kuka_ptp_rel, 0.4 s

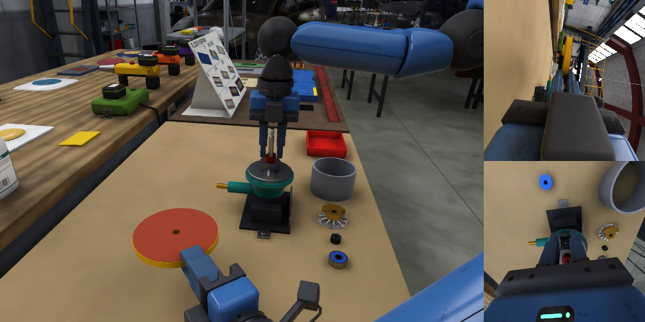R joints -15 16 79 0 -95 -93, 523 -97 122, 0 0 -100, -95 -31 0, 24. L joints 29 9 39 107 -72 -45, 523 230 95, 80 -59 0, 0 0 100, 10. Torso joints 845. Base. Camera 336 523 416, 34 -83 -44, -92 -39 1

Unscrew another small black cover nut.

R: PTP_REL {A1 -0.24, A2 -1.19, A3 1.59, A4 -0.10, A5 -0.27, A6 40.67}
R: GRIP(11.6)
L: PTP_REL {A1 -0.04, A2 0.07, A3 -0.12, A4 0.03, A5 0.03, A6 -0.05}
L: GRIP(0.0)
